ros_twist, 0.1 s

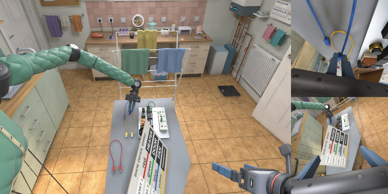R 888 -225 1359, -17 75 -64, 95 -5 -31, 110. L 660 538 919, -31 -58 -76, 88 -47 0, 12. Base. Camera 582 -428 1837, 15 76 -63, 98 -19 1

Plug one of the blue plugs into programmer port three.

right_twist: {linear: {x: 0.005, y: 0.001, z: -0.003}, angular: {x: 0.00, y: 0.00, z: 0.00}}
right_gripper: {position: 0.110}
left_twist: {linear: {x: 0.032, y: -0.004, z: 0.062}, angular: {x: 0.04, y: -0.01, z: -1.11}}
left_gripper: {position: 0.000}
cmd_vel: {linear: {x: 0.000, y: 0.000}, angular: {z: 0.00}}
